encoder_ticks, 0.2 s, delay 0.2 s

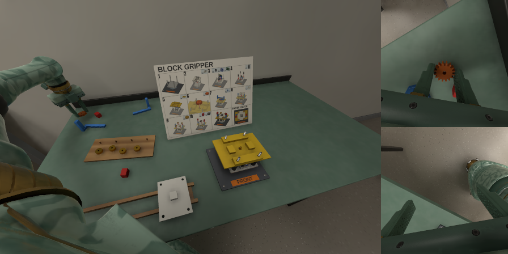R joints 112 78 -75 125 158 -138 15, 387 -350 198, 1 0 -100, -100 5 -1, 110. L joints 113 85 -113 46 129 -98 -98, 358 756 42, 0 0 -100, 100 3 0, 35. Torso joints 231. Base. Head 29 46. Camera 185 39 445, 61 33 -72, 48 -88 0
3317,2936,1196,3475,3842,483,2220,110,3336,3015,767,2572,3517,934,930,35,231,0,0,2048,2373,2569

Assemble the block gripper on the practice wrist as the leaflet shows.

3318,2936,1196,3476,3842,483,2220,110,3433,3113,877,2884,3487,717,1316,0,231,0,0,2048,2372,2570
